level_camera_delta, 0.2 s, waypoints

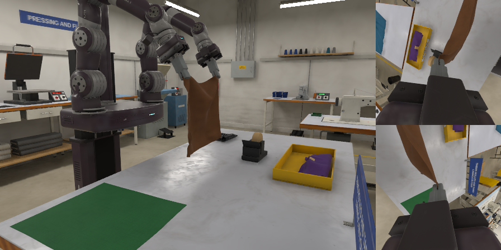R -10 1 861, 42 87 -27, 74 -50 -45, 2. L 113 -1 1067, 28 82 -49, -82 47 32, 2. Base. Camera 1195, 0 19 98, 100 0 0

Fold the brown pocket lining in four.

R499500499500500500498 L500500499500500500499 B500500500
